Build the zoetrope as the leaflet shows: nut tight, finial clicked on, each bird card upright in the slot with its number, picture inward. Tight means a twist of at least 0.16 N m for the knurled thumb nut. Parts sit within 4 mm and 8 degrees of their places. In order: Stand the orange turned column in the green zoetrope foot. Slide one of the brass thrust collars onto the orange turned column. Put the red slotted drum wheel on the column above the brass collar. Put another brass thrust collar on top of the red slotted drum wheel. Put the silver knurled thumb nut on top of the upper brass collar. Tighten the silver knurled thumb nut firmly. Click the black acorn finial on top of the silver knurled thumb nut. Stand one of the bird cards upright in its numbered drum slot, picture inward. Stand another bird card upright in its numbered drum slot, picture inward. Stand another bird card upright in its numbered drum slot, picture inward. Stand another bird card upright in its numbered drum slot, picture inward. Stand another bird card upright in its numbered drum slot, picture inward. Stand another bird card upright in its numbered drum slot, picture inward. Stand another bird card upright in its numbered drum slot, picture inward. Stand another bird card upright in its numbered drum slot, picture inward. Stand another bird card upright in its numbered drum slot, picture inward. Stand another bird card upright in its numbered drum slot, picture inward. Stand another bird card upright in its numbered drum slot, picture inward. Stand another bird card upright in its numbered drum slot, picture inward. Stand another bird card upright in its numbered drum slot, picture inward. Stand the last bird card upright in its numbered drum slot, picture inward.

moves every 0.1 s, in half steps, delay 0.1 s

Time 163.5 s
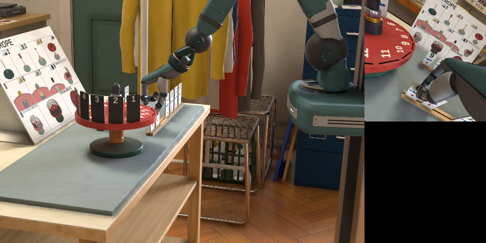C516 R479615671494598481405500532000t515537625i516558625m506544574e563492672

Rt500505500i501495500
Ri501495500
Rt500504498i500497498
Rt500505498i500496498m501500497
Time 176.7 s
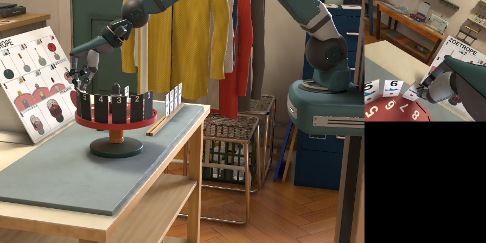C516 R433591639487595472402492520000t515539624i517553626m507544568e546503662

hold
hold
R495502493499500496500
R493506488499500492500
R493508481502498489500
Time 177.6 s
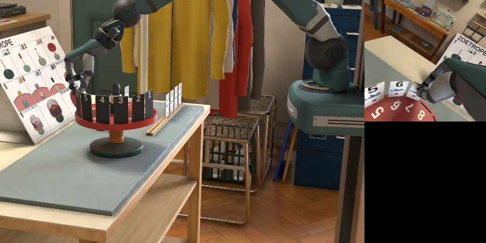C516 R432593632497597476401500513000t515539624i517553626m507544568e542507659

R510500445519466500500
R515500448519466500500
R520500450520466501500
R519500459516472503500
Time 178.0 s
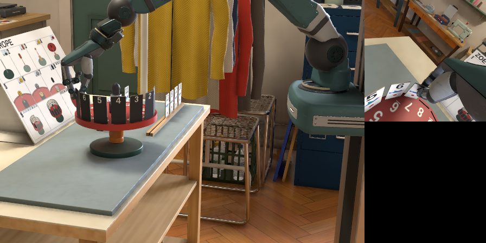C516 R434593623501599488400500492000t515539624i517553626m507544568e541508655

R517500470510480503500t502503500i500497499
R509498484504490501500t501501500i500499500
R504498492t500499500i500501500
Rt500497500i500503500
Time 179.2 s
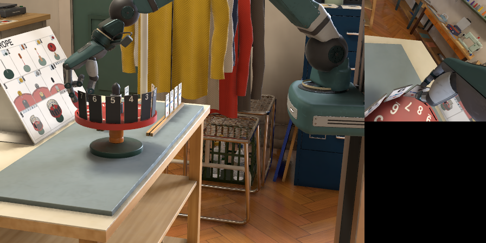C516 R437593617501600497403500476005t515533624i516561626m507544572e543508653

R501468504
R509450518m499500502
R519442536502502499500
R533458562503506501500m500500501
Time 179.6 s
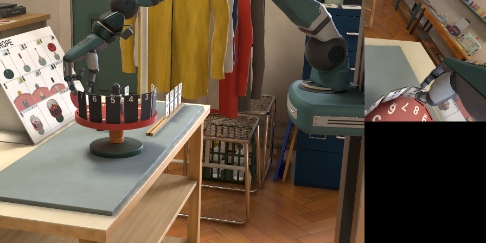C516 R438585619501600497403500477005t515533624i516561626m506544574e547504655

R545482584503508501500
R550498597504510501500
R550500599504510499500
R551500601504512499500
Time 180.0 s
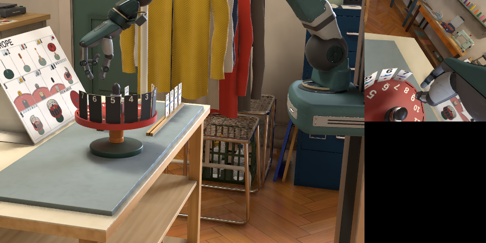C516 R448582636500600499402499482005t515533624i516561626m506544574e557496662

R549502601504512501500
R549506601504512501500
R549512601504512499500
R549520599504514499500
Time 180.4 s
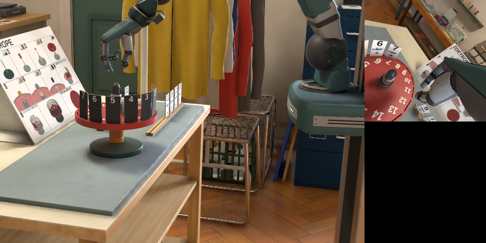C516 R458582656499600501400499491005t515533624i516561626m507544574e567491668

R549528599504514499500
R548534598504514499500
R548536598504516499500
R548536598504516499500
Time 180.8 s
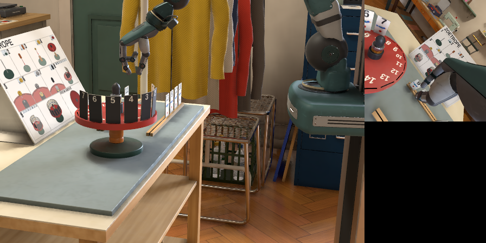C516 R468588675500600504400500502005t515533624i516561626m507544574e572489672

R548538598504516499500
R548538598504518499500
R548538598504518499500
R549536599504518499500
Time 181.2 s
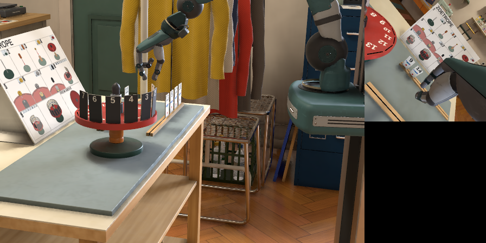C516 R478596694501600506401500514005t515533624i516561626m507544574e574488676

R548536598504518499500
R547536596504518499500
R545536588504518499500
R533530569504514499500
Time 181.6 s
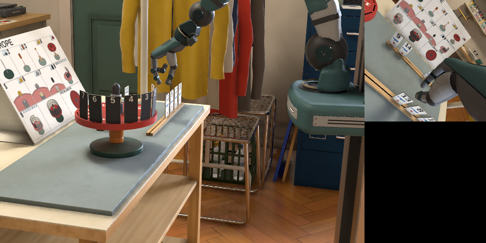C516 R487603710502600508403500526005t515533624i516561626m507544574e574489679

R521520548502508499500
R511510526502504499500
hold
hold
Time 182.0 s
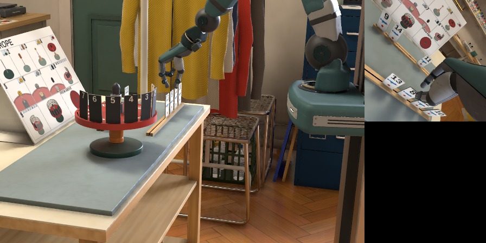C516 R492607720504600509405501533005t515533624i516561626m507544574e572490683

hold
R501514502
R501530502
R499538503
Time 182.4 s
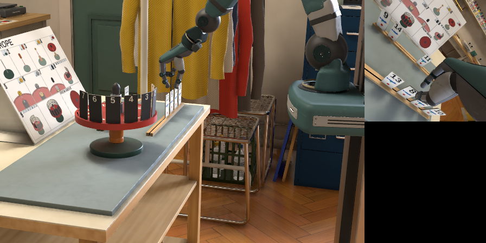C516 R492608720504600509405500533005t515533624i516561626m507544574e572490683

R499534503t500505500i501494500
R501522502
R502510499t500505500i501493500
Rt500505500i501493499
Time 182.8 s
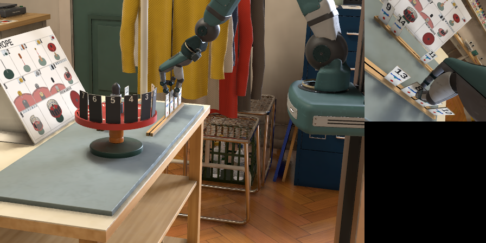C516 R492615721504599509406501533000t515536625i516557626m507544574e567492686

Rt499505500i500495499
Rt500501499i500497499
Rt500504498i500495498m500500498
Rt501504498i501495498m500500497
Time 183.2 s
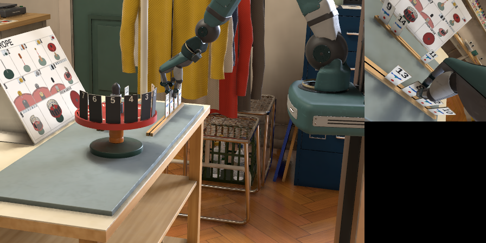C516 R492615721504599509405500533000t515539625i516553626m507544574e567492686

Rt501505499i501495499m500500497
Rm500500497
hold
R500492500m500500497
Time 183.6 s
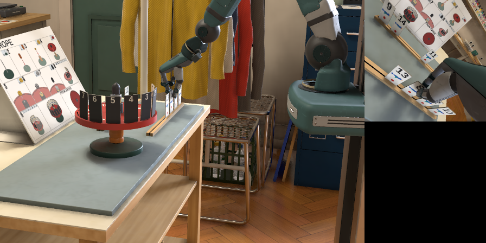C516 R492615721504599509405500533000t515539625i517553626m507544571e567492686

R500478500
R500452500
R498422501
R495402498
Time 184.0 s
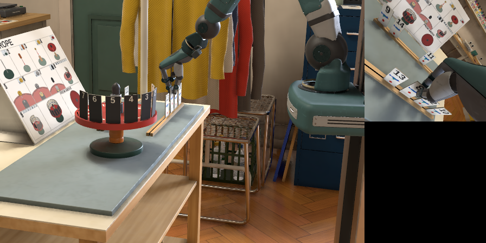C516 R492608721504599509405500533000t515539625i517552626m507544568e573489683

R490392489500496500500
R472404470500492500500
R451426446499486503500
R434456428497484503500
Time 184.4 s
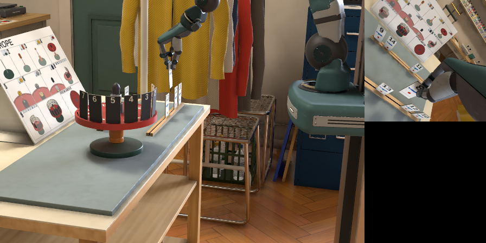C516 R488588717502600510404500529000t515539625i517552626m507544568e582486677

R424482419497482503500
R422498413497482503500
R419502410497482503500
R420504408497482503500
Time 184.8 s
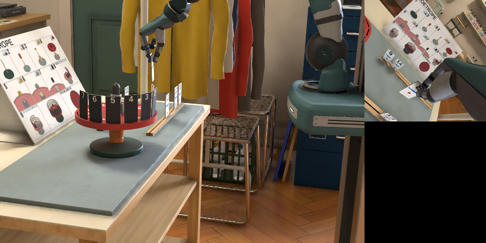C516 R475584703500600508402499518000t515539625i517552626m507544568e577487676

R420504408495484504500
R420504408495486504500
R421504410495486504500
R421504410495486504500
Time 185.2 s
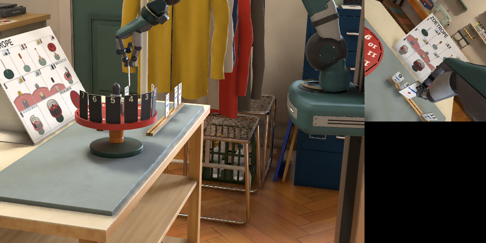C516 R459584686498600505400497507000t515539625i517552626m507544568e566491674

R421504410495488504500
R421504410495488504500
R423504409495488504500
R424504408495490504500
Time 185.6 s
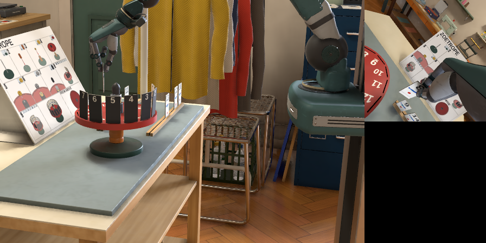C516 R442585668496600503400496498000t515539625i517552626m507544568e554497670

R429504404495490504500
R440504398495488504500
R452502392495488504500
R479504395495488504500
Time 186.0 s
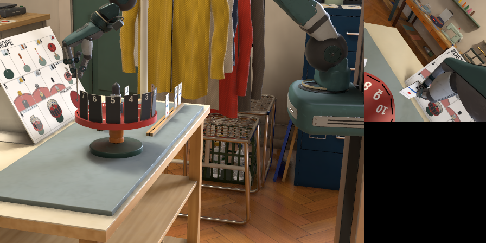C516 R428585649494600500401494490000t515539625i517552626m507544568e542506664

R513508406495490504500
R536512436495494504500
R543510472
R532508495498500501500
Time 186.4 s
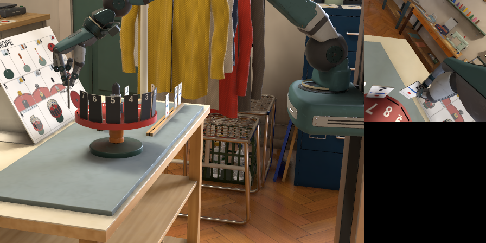C516 R428587631492600496402492484000t515539625i517552626m507544568e541508658

R515504501
hold
hold
hold
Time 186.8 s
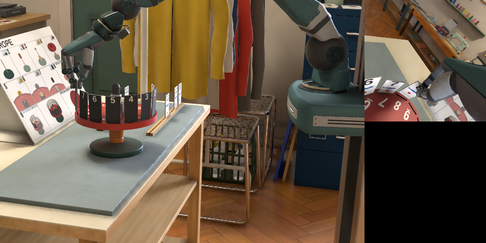C516 R432588630492600495402491484000t515539625i517552626m507544568e544505658

hold
R503506501499502496500
R503510501497504492500
R501512502
R499510503
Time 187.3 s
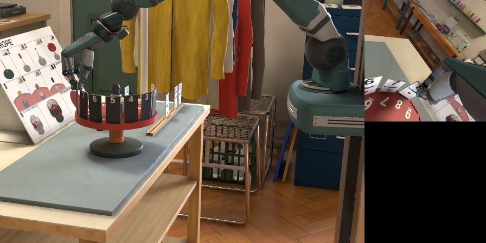C516 R432589630495600494401494486000t515539625i517552626m507544568e543506658

R499510503500500500500
R501508502
R501506502
hold
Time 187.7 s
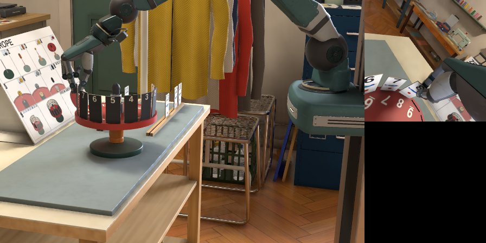C516 R432591631495600494401495486000t515539625i517552626m507544568e543507658

hold
hold
hold
hold
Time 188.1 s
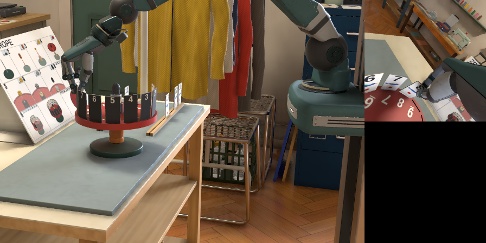C516 R432591631495600494401495486000t515539625i517552626m507544568e543507658

hold
hold
hold
hold
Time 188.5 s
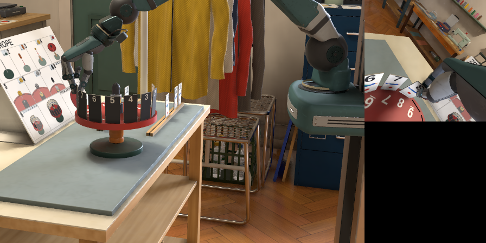C516 R432591631495600494401495486000t515539625i517552626m507544568e543507658

hold
hold
hold
R499502496501500496500
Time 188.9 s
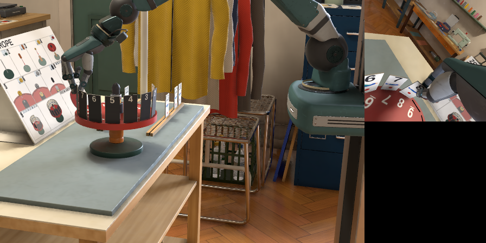C516 R432591631495600494401495486000t515539625i517552626m507544568e543507658

R498506490500500494500
R499508485499500492500
R502508482500500494500
R502504482499500496500
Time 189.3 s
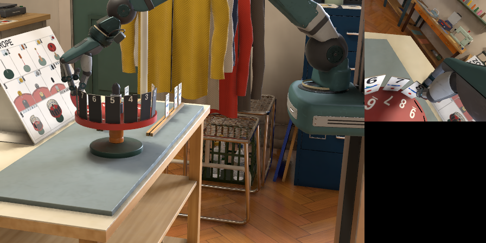C516 R432592629500600494401499486000t515539625i517552626m507544568e541509657

R505504483t501504499i500497499
R503500490t500501500i500499500
Rt500499500i500501500
Rt500497500i500504500
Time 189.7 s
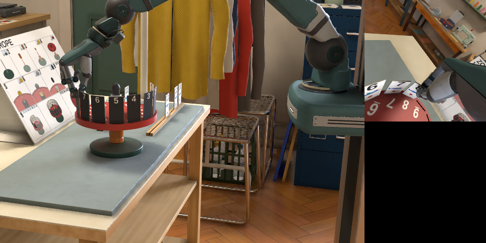C516 R433593626501600494401500486000t515538625i517552626m507544568e541509656

Rt500495500i499505500
Rt501492499i499510499m500500503
Rt500496500i499507500m500500502
Rt500499500i499504500m500500502
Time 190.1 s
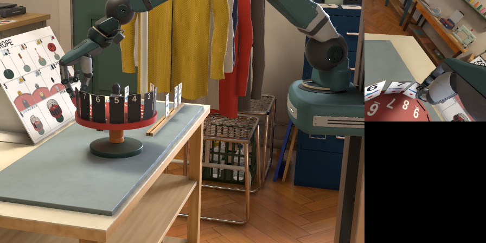C516 R433593626501600494401500486002t515533625i516557626m507544569e541509656

Rt500501500m500500502
R500496500500500500500
R500484500m500500502
R501468502m500500502
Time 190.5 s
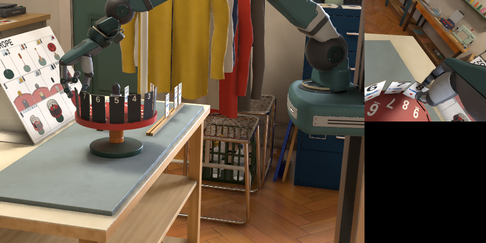C516 R433592626501600494401500486006t515532625i515561626m507544572e541509656

R504450518498504501500
R508442540497510499500
R512460570496516499500
R517486594496522499500
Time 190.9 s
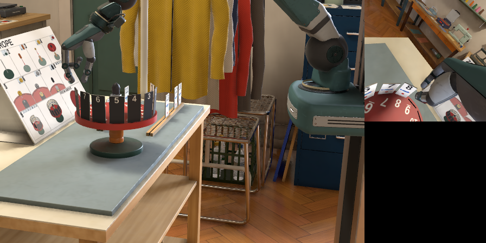C516 R434582631501600492400500490005t515532625i515561626m507544574e544505658

R519510606494526500500
R519522606494526500500
R518540602496524499500
R516556596496522499500
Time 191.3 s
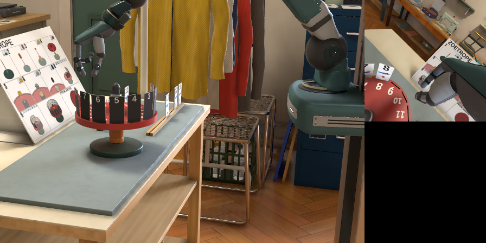C516 R438585652498599488400499508005t515532625i515561626m507544574e549501665

R515568590496522499500
R515572584496520499500
R514572580496520501500
R513564576496518501500
